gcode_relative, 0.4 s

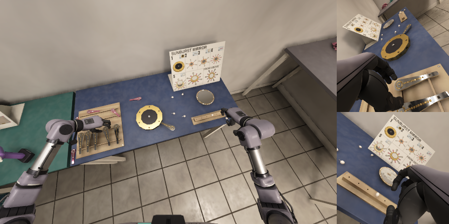R 470 -350 134, 13 3 -99, 96 26 13, 19, tips 15 23 108, 23 70 110, 5 43 74, -11 40 66, -27 38 59. L 412 405 96, 2 -2 -100, -54 84 -2, 38, tips 15 -20 124, 23 -73 126, 5 -73 125, -11 -40 66, -27 -38 60. Base. Head 0 66. Camera 220 0 786, 41 0 -91, 0 -100 0

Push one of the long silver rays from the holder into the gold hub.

T1 G91 G1 X0.0 Y0.0 Z0.0 A0.0 B0.0 C0.0 S18.4
T2 G91 G1 X0.4 Y24.2 Z-12.4 A0.4 B0.8 C-7.1 S38.5
